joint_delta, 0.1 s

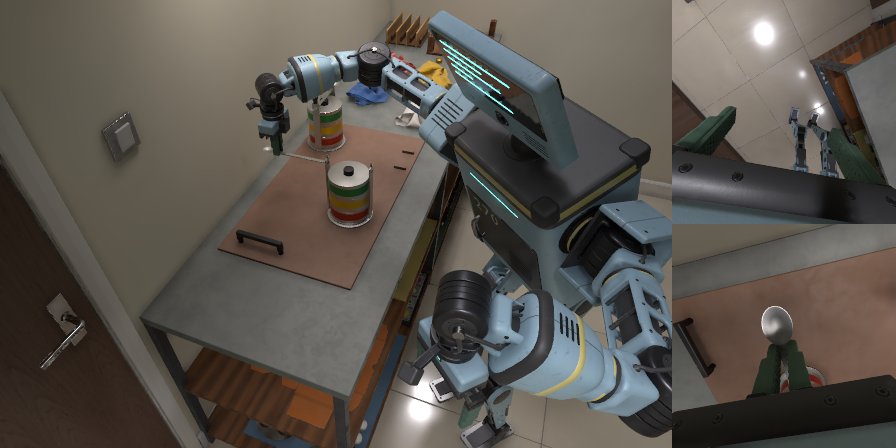R joints -26 111 39 73 -74 84 -138, 472 -606 205, 0 -1 -100, -72 -70 1, 10. L joints 128 52 -77 89 100 -115 40, 498 339 358, 0 0 -100, 0 -100 0, 110. Torso joints 446. Base. Camera 779 627 1077, -27 -67 -69, -92 40 -4

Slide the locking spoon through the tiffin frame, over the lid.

R478519505460521495480490 L500499500500500500500500 B500500500
